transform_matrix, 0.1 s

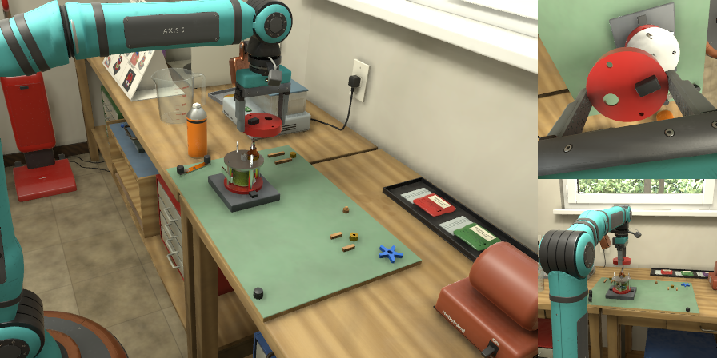R 609 -226 184, 0 0 -100, -95 32 0, 91. Camera -95 -883 621, 64 57 -52, 69 -72 6
matrix: -0.317 -0.948 0.005 0.609 -0.948 0.317 0.001 -0.226 -0.002 -0.004 -1.000 0.184; gripper: 0.091

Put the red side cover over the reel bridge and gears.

matrix: -0.544 -0.839 -0.004 0.571 -0.839 0.544 0.004 -0.218 -0.001 0.005 -1.000 0.178; gripper: 0.081
